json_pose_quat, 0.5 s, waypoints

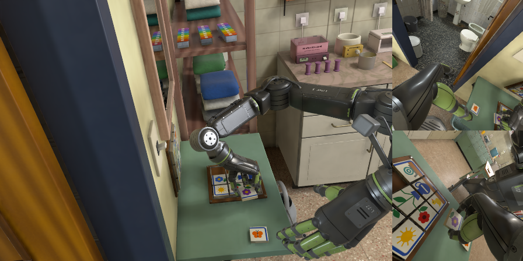R 418 -265 58, -3 25 -97, -100 -5 1, 27, tips 15 17 124, 15 75 125, 7 44 65, -9 41 58, -21 40 52. L 389 39 285, 29 -69 -66, -77 -58 27, 96, tips 15 12 123, 21 -106 124, 4 -106 125, -13 -107 122, -28 -104 102. Base. Camera 574 415 738, -3 -84 -54, -99 12 -12
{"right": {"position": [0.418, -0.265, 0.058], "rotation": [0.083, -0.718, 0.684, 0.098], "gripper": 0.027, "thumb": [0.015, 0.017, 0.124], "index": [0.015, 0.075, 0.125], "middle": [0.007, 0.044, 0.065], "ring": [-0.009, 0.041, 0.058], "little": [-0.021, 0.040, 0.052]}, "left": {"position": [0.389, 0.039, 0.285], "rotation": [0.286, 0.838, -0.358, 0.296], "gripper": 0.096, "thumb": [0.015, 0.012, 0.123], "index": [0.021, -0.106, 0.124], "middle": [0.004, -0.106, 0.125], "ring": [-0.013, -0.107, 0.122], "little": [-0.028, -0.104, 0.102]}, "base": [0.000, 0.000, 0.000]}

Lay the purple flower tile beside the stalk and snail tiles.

{"right": {"position": [0.423, -0.297, 0.058], "rotation": [0.105, -0.465, 0.875, 0.079], "gripper": 0.013, "thumb": [0.015, 0.026, 0.123], "index": [0.016, 0.065, 0.124], "middle": [0.007, 0.044, 0.064], "ring": [-0.010, 0.042, 0.056], "little": [-0.021, 0.041, 0.051]}, "left": {"rotation": [0.285, 0.838, -0.358, 0.296]}}
